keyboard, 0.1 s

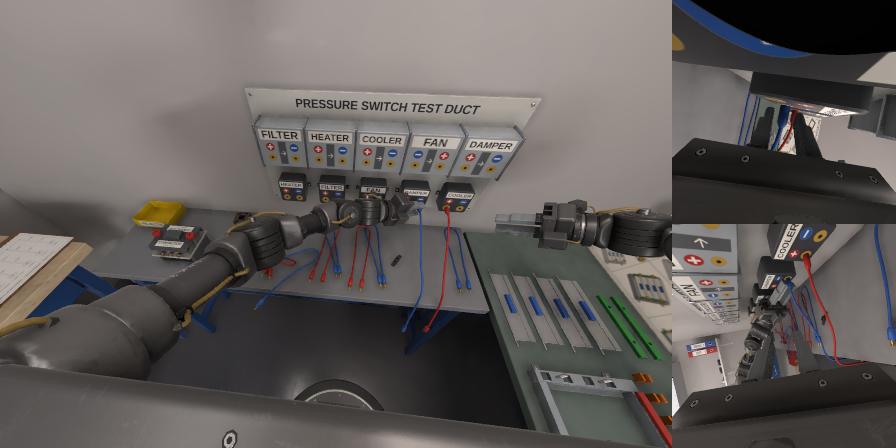R 410 417 368, -75 43 50, 47 88 -5, 28. L 269 526 527, 88 31 36, 34 -94 -3, 28. Base. Head 6 49. Camera 1533, 0 75 66, 100 0 0

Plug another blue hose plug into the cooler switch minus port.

R> r2 s1 i1 q2 l2 L> a11 r4 s10
